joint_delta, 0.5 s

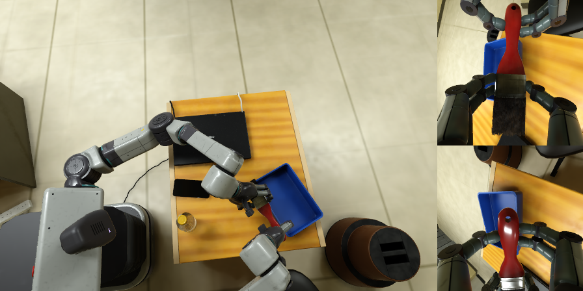R joints 122 10 -44 55 -122 95 10, 860 -29 162, 44 26 -86, -79 -33 -51, 23, tips 0 -22 129, 12 19 130, -12 18 130. L joints 124 24 -56 77 -117 93 -119, 812 66 179, 59 -17 -79, -79 -32 -52, 45, tips 0 32 145, 12 -30 146, -12 -30 146. Torso joints 7. Camera 663 -50 1089, 3 34 -94, 99 -11 0

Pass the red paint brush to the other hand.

R500500500499500500500512t500492502i500507501m500509501 L500500500500500500500485t500476492i500519495m500519495
